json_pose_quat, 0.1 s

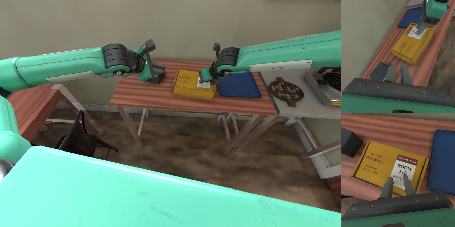R 663 -45 96, 48 25 -84, 47 -88 0, 28. L 595 160 180, 68 -43 -59, -73 -42 -54, 14. Base. Camera 126 16 534, 57 12 -81, 20 -98 0
{"right": {"position": [0.663, -0.045, 0.096], "rotation": [0.067, -0.931, -0.234, -0.273], "gripper": 0.028}, "left": {"position": [0.595, 0.160, 0.180], "rotation": [0.037, -0.712, 0.537, -0.451], "gripper": 0.014}, "base": [0.000, 0.000, 0.000]}

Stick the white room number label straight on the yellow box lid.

{"right": {"position": [0.663, -0.048, 0.100]}}
